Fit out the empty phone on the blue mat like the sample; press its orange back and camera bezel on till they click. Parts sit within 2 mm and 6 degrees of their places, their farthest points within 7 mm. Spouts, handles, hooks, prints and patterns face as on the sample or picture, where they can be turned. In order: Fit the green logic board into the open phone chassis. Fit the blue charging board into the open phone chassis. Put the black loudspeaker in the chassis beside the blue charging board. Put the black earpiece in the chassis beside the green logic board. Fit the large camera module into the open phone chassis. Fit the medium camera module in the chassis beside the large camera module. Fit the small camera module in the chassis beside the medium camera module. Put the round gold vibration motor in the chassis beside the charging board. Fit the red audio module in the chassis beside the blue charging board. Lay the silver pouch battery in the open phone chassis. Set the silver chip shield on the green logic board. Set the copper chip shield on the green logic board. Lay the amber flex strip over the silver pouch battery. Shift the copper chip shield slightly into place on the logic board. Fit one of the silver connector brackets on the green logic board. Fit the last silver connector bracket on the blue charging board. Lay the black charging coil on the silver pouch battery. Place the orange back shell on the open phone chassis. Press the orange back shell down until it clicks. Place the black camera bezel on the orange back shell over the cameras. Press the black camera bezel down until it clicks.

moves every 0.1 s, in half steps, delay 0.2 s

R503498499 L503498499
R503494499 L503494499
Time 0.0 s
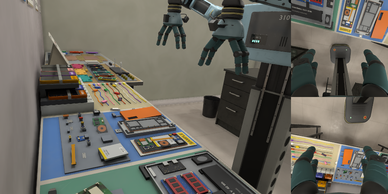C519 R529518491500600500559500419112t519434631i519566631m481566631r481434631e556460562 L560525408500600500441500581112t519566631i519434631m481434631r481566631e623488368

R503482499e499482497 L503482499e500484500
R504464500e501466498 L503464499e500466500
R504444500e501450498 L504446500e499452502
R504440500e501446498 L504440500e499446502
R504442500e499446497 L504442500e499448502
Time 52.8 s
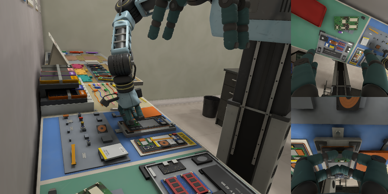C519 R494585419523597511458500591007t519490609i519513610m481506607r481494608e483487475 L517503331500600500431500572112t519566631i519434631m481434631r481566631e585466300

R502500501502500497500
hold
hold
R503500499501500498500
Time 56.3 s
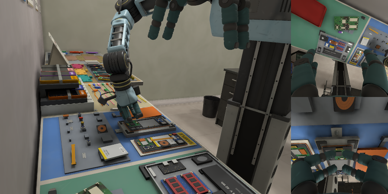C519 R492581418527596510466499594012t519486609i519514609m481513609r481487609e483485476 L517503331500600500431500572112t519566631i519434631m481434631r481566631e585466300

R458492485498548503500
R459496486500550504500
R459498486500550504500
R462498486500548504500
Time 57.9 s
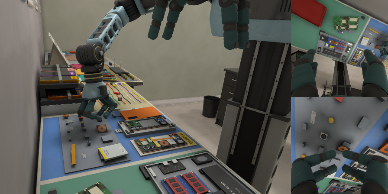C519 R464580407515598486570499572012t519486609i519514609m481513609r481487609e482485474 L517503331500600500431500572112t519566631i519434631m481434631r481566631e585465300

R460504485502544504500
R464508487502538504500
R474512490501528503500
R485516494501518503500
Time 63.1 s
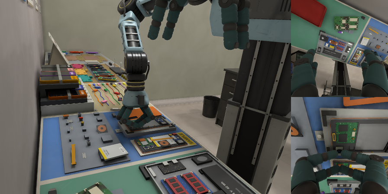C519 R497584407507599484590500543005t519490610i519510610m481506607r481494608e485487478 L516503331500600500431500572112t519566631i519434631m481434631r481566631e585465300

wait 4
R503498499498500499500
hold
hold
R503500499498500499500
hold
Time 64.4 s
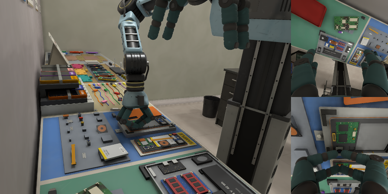C519 R497584407508598483590500543005t519490610i519510610m481506607r481494608e485487479 L517503331500600500431500572112t519566631i519434631m481434631r481566631e585465300

R503498499497500498500
hold
R502500501496500500500
hold
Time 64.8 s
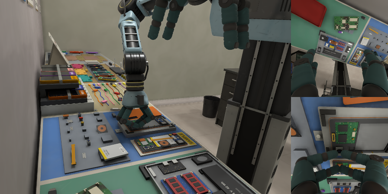C519 R497584407509598481590500543005t519490610i519510610m481506607r481494608e485486479 L517503331500600500431500572112t519566631i519434631m481434631r481566631e585465300

hold
R503500499498500499500
R503500499497500498500
hold
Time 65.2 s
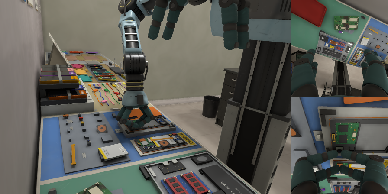C519 R497585407509597479590500543005t519490610i519510610m481506607r481494608e485486480 L517503331500600500431500572112t519566631i519434631m481434631r481566631e585465300

R503498499497500498500
hold
R502498501497500498500
hold
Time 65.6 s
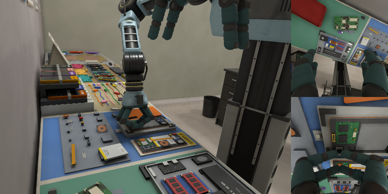C519 R497585406511597477590500543005t519490610i519510610m481506607r481494608e485485480 L517503331500600500431500572112t519566631i519434631m481434631r481566631e585465300

R503500502
R504500500498500499500
R504500500497500498500
hold
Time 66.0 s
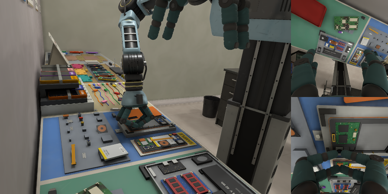C519 R497585407512596476590500543005t519490610i519510610m481506607r481494608e486485480 L517503331500600500431500572112t519566631i519434631m481434631r481566631e585465300

R502500501496500500500
hold
hold
R503498499498500499500
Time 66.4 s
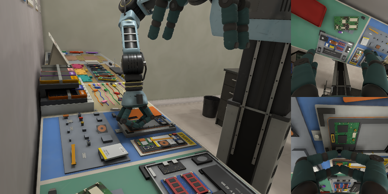C519 R497585407512596474590500543005t519490610i519510610m481506607r481494608e486485481 L517503331500600500431500572112t519566631i519434631m481434631r481566631e585465300

R503498499497500498500
hold
R502500501497500498500
hold
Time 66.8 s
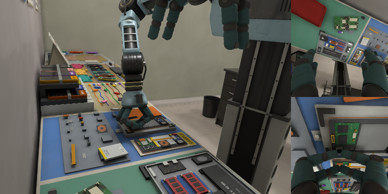C519 R497585407513595473590500543005t519490610i519510610m481506607r481494608e486484481 L517503331500600500431500572112t519566631i519434631m481434631r481566631e585465300

R502500501497500498500
hold
hold
R503498499497500498500
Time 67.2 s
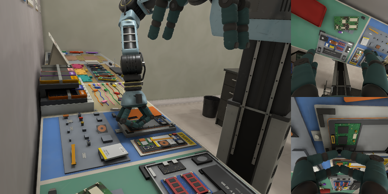C519 R497585407514595471590500543005t519490610i519510610m481506607r481494608e486484481 L517503331500600500431500572112t519566631i519434631m481434631r481566631e585465300

hold
hold
R503500499497500501500
R501500498496500500500
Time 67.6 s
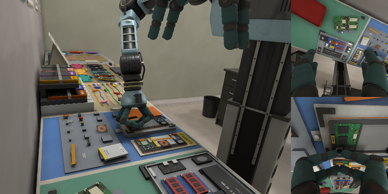C519 R497585407515594470590499543005t519490610i519510610m481506607r481494608e486484482 L517503331500600500431500572112t519566631i519434631m481434631r481566631e585465300

R502500501
R504500505
hold
R504500500
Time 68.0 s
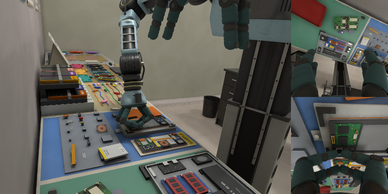C519 R497585406515594468590500543005t519490610i519510610m481506607r481494608e486483482 L517503331500600500431500572112t519566631i519434631m481434631r481566631e585465300

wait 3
Rt500503498i500494496r500502498
Rt500501500i500498499m500499500r500501500
Rt500499500i500501500m500501500r500499500
Rt500497500i500504500m500503500r500497500
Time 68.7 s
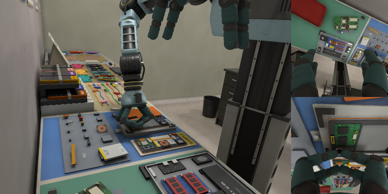C519 R497585407515594468590500543005t519490610i519510610m481506607r481494608e486483482 L517503331500600500431500572112t519566631i519434631m481434631r481566631e585465300

Rt500496500m500504500r500497500
Rt500498500i500502500m500505500r500495500
Rm500504501r500496501
Ri500500499
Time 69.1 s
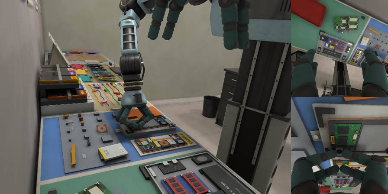C519 R497585407515593468590500543011t519486610i519513610m481509608r481491608e486483482 L517503331500600500431500572112t519566631i519434631m481434631r481566631e585465300

hold
R502492501
R500484500502500501500
R490474506503500502500r500499500
R477472512509500505500
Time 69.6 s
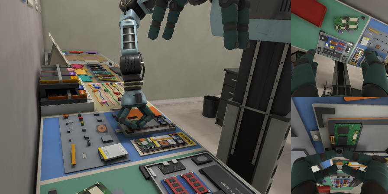C519 R497585407515593468590500543011t519486610i519513609m481512609r481488609e486483482 L517503331500600500431500572112t519566631i519434631m481434631r481566631e585465300

R455474527515500506500
R437482538520502509500
R420490549528502511500
R405494554532502516500
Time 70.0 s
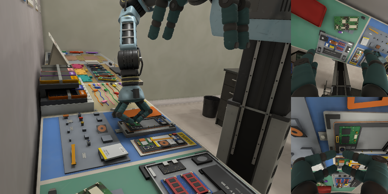C519 R492580409513595473590500543011t519486610i519513609m481512609r481487609e486479484 L517503331500600500431500572112t519566631i519434631m481434631r481566631e585465300

R399498558539502517500
R395498560540500518500
R395498560542502519500
R397498561542502519500e484512475
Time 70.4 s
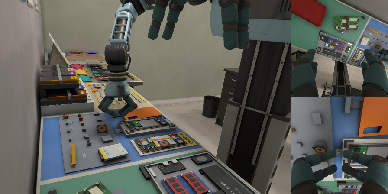C519 R478580417506599488591500542011t519486610i519513609m481512609r481487609e486478484 L517503331500600500431500572112t519566631i519434631m481434631r481566631e585465300

R397498561542502519500
R397498561540500518500
R401500557537500516500
R408500554532500516500
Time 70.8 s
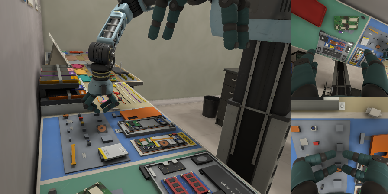C519 R458580429495599514591499541011t519486610i519513609m481512609r481487609e483481479 L517503331500600500431500572112t519566631i519434631m481434631r481566631e585465300

R424504545525500512500
R441506536519500511500
R464510523512500507500
R481512512
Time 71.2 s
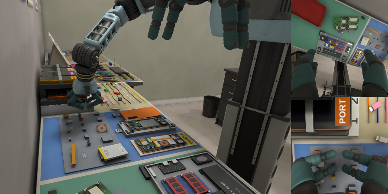C519 R444580437488595529591499541011t519486610i519513609m481512609r481487609e482483475 L516503331500600500431500572112t519566631i519434631m481434631r481566631e585465300

R495510504502500504500
hold
hold
hold
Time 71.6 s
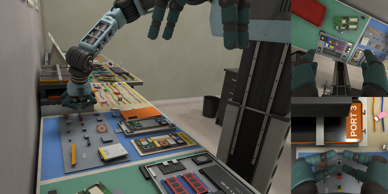C519 R439582440485593534591500540011t519486610i519513609m481512609r481487609e481486473 L517503331500600500431500572112t519566631i519434631m481434631r481566631e585465300

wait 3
R502504501
R500508500
R500514500
R503516499
